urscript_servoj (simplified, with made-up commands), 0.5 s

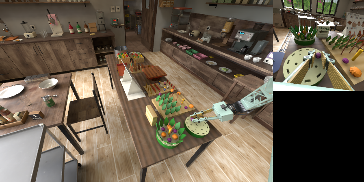R joints 2 69 80 45 84 -155, 765 209 42, -51 73 -46, 82 57 0, 26. Torso joints 153. Base. Camera 48 260 788, 62 45 -64, 59 -80 0
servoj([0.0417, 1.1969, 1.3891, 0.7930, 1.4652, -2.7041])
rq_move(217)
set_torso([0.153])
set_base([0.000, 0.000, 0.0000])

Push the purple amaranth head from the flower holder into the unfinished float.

servoj([0.0452, 1.1844, 1.3929, 0.7896, 1.4729, -2.6998])
rq_move(196)
set_base([0.000, 0.000, -0.0002])
